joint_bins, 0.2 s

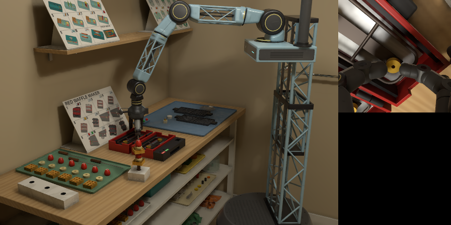R joints -1 80 12 75 -33 29 113, 795 95 46, 1 -6 -100, 15 -99 6, 18, tips 0 -24 158, 30 95 176, 0 17 161, -30 95 176. Torso joints 844. Camera 612 2224 825, 0 -96 -29, -100 0 0

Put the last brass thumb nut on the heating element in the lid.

128 129 128 127 128 128 128 5 128 128 128 128 128 128 128 128 128 128 128 128 128
